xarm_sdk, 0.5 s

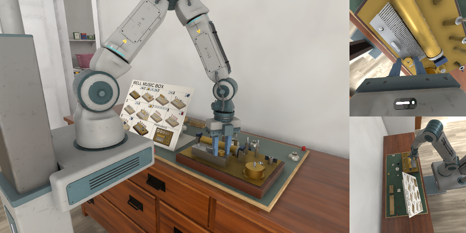R 369 -260 104, 1 0 -100, 83 -56 0, 35. Base. Camera -273 -589 462, 72 62 -31, 65 -76 0
arm.set_servo_cartesian([369.4, -259.5, 103.6, 179.7, -0.2, 55.9])
arm.set_gripper_position(270)
base.move(0.0, 0.0, 0.0)

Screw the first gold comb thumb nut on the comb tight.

arm.set_servo_cartesian([369.4, -259.8, 104.3, 179.7, 0.2, 123.1])
base.move(-0.1, 0.0, 0.0)
